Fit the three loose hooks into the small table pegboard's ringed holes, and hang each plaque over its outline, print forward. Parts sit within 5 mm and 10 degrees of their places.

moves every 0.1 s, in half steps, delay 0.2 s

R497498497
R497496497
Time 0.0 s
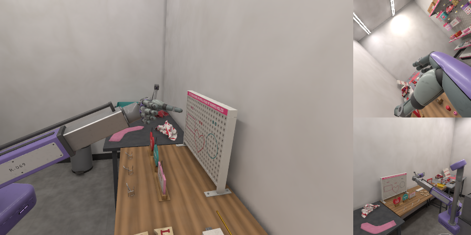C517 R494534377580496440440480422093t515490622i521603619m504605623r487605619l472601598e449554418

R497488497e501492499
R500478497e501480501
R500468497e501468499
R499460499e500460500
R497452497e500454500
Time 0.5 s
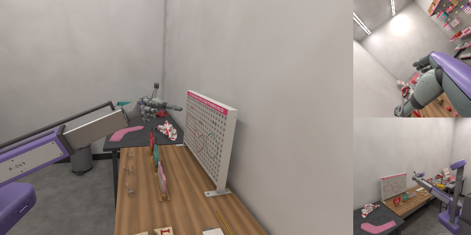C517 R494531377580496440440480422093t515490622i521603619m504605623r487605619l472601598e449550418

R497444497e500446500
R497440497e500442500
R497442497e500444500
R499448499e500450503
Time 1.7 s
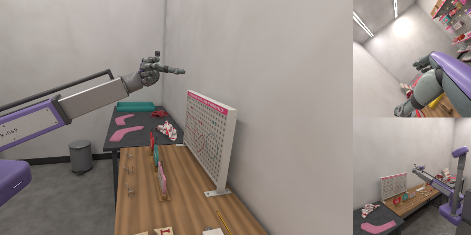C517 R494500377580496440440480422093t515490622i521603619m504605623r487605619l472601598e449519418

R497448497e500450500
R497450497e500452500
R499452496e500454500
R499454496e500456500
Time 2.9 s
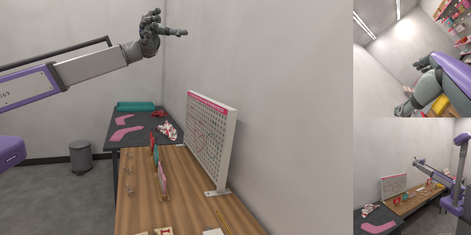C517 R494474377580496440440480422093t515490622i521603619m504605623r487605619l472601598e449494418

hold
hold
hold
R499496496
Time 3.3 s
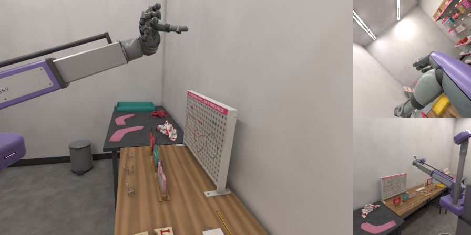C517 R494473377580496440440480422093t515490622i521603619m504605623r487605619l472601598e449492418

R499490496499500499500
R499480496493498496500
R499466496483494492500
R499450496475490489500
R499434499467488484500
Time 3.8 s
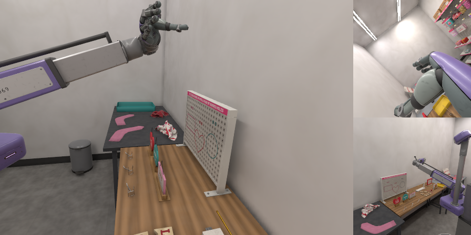C517 R494470377580493440441478423093t515490622i521603619m504605623r487605619l472601598e448492417

R499422504463484483500
R497414511460478480500
R494410520456470479500
R492408528456464479500
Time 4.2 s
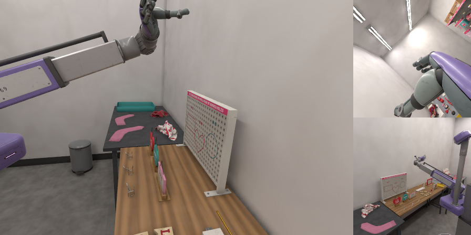C517 R495456378584473452445466424093t515490622i521603619m504605623r487605619l472602598e446491412

R489412537456456482500
R486420548455450486500
R483432554455448492500
R482450558453448501500
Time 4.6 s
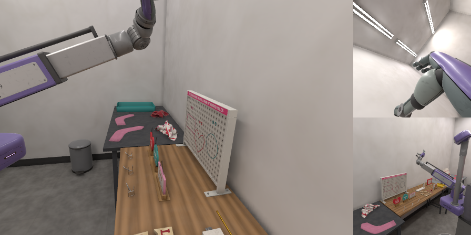C517 R494440385587454481458451424093t515490622i521603619m504605623r487605619l472602598e442489405

R482472558453448510500
R483498557455452523500
R486522559456456535500
R487546572459458547500
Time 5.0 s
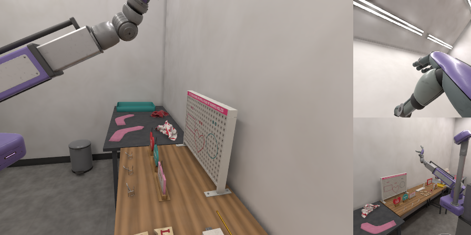C517 R491430401585459532488425435093t515490622i521603619m504605623r487605619l472602598e431484392

R486566593463458554500
R476582612465460561500
R462594620465464567500
R449602608465470569500
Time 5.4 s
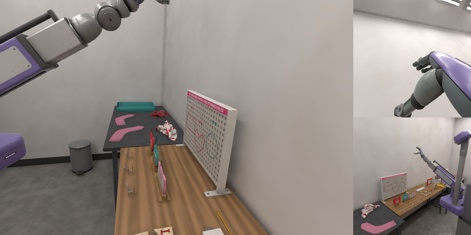C517 R489442418578499562531414459093t515490622i521603619m504605623r487605619l472602598e421481391

R437608586468476569500
R427608565468482569500
R417606544466490568500
R414598524466496565500
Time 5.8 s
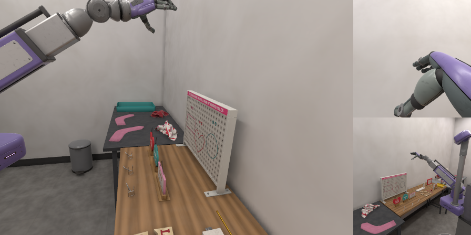C517 R478465439555546570573434486093t515490622i521603619m504605623r487605619l472602598e412476398

R409588506469500562500
R409578492470504558500
R408568482472508554500
R412558475473512550500
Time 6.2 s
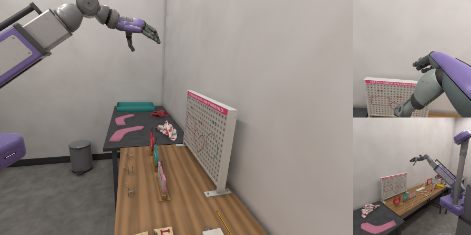C517 R460486444526577558595470497093t515490622i521603619m504605623r487605619l472602598e403472403

R415548469475514545500
R419538468476514541500
R428528468479514535500
R436520470480512531500
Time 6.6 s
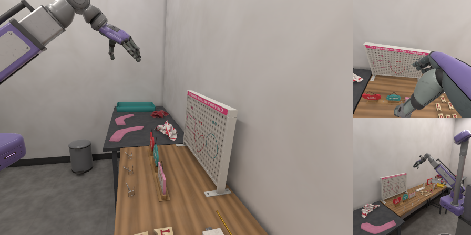C517 R441498438502591542600502490093t515490622i521603619m504605623r487605619l472602598e396470406

R445516473483510525500
R455512477486510520500
R465506482490508516500
R479502487493504510500
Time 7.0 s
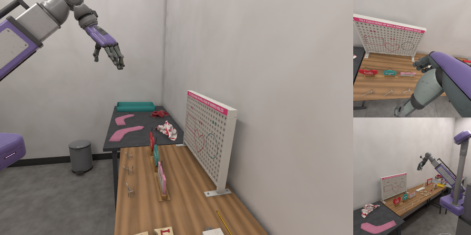C517 R428503433487594532596520480093t515490622i521603619m504605623r487605619l472602598e391468408

R490500493
hold
hold
hold
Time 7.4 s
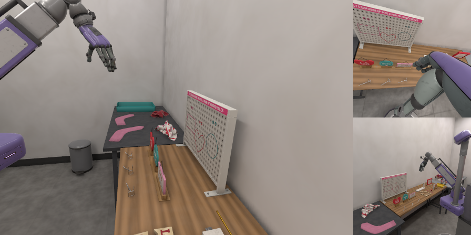C517 R424504431482594528594525476093t515490622i521603619m504605623r487605619l472602598e391468409

hold
R500498497
R500498494
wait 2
R499498499
hold
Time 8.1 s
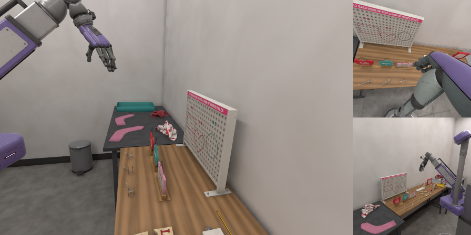C517 R424503430482594528594525476093t515490622i521603619m504605623r487605619l472602598e391467408

Rt508504500i500496501m500495500r500501499l500497502
Rt507517500i500483504m500484501r499498500l499490505
Rt504522503i501482504m500482501r499483504l497486506
Rt500527503i500483503m500484500r496481504l495489505
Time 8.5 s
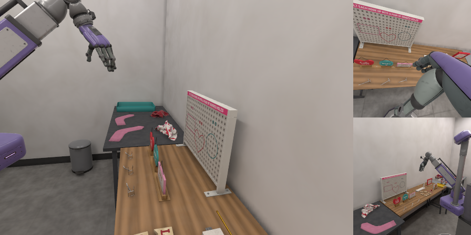C517 R424503431482594528594525476093t519492622i521601620m504603623r487606619l472600599e391467408

Rt500523501i500483501m500491499r497481503l497484504
R500498497t500515500i499483500m500495499r499481501l498484503
Rt500507499r501482500l501484502
Rt500504499r502482498l503485500
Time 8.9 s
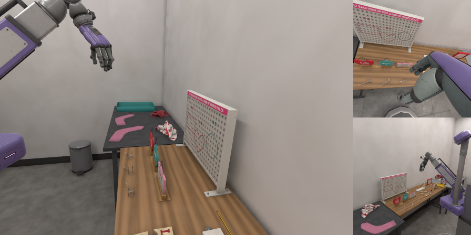C517 R424503431482594528594525476045t521522625i521578624m504584623r484585623l467582606e391467408

Rt500505498r503482497l505486499
Rr503482496l506486498
Rr502483494l506487497
Rr502483493l505487496
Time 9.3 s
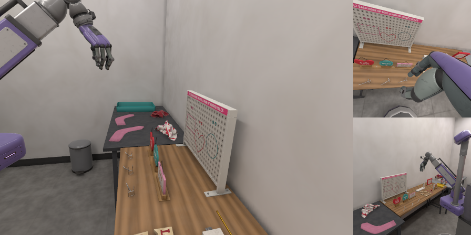C517 R424503431482594528594525476032t521529623i521569623m504583623r487562621l471563607e391467408

Rr502484492l505487495
Rr502485491l505488494
R504506493499500501500r502487491l505488493
R511524483493498501500r501491492l505489492
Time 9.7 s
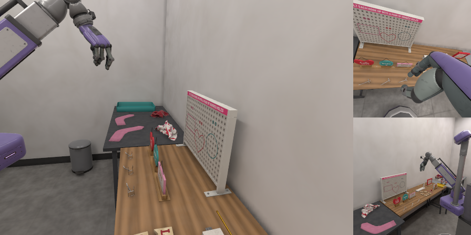C517 R424503431482594528594525476030t521530622i521569623m504583623r490541613l477547602e391467408

R521548470486496500500r501494494l504492493
R531570460480494500500r500497495l503495494
R540584452475494500500r500498495l503497495
R541590448473494501500r500498495l503497495
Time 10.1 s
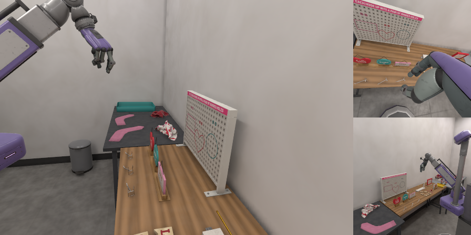C517 R427510427481596522594524477030t521530622i521569623m504583623r491530604l481534593e394474407

R541588448472494500500r501498495l503498495
R542590446472492500500r501498494l502498495
R542588446472492500500r500498494l502499496
R544588445470492501500r500498494l502499496
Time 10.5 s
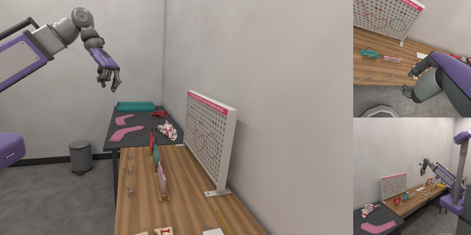C517 R435528416479598503595521477031t521530622i521569623m504583623r491528598l482531587e401489406

R542588446470492501500r500498494l502499496
R542588446472492500500r500498494l502499496
R542590446472492500500r500499494l501500496
R542588446472492500500r500499494l501500496
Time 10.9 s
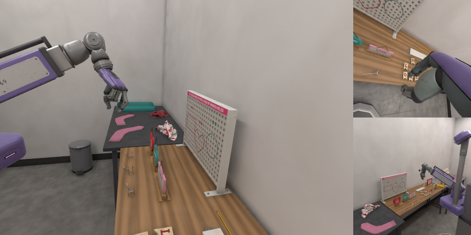C517 R443547404477596482596519479031t521530622i521569623m504583623r492526591l483528581e408505404

R541590445472492500500r500499494l501500496
R540588443472492500500r500499494l501500496
R537590441470490499500r500500494l501500496
R534590441470490499500r500500494l501501496
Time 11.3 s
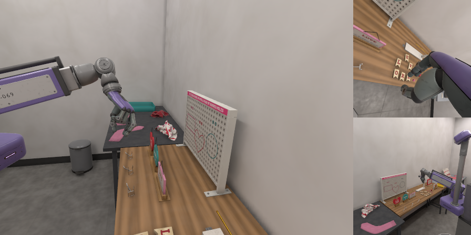C517 R452565393478590463597516481031t521530622i521569623m504583623r492525585l483528576e414522403

R531592441473490499500r500500494l501501496
R530590439473490499500r500500494l500501496
R525584443475490497500r500500494l500501496
R520570452479490499500l500501497
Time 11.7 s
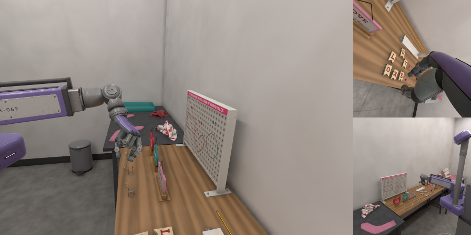C517 R458581382480582446598514484031t521530622i521569623m504583623r492525580l483528571e418536400

R515554462484492499500
R511534475490494499500
R504518484493498499500
R501508493
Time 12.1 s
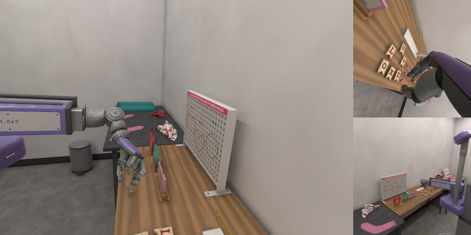C517 R463597371484572432599511488031t521530622i521569623m504583623r492525575l483529566e420553396

hold
R499498499
hold
hold
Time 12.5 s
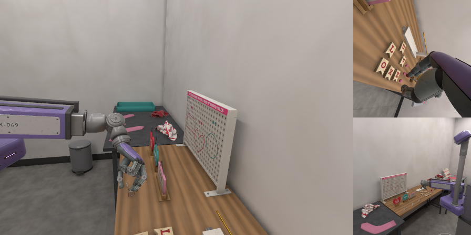C517 R463599370485570430599510489031t521530622i521569623m504583623r492525575l483529566e420555396

hold
B500499502
B502494511
B504488524
B506481538
B507475550
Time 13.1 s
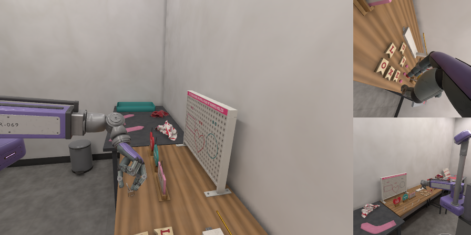C517 R463598372486570430599510491031t521530622i521569623m504583623r492525575l483529566e420555397

B509469561
B511466568
B513463574
B513462578
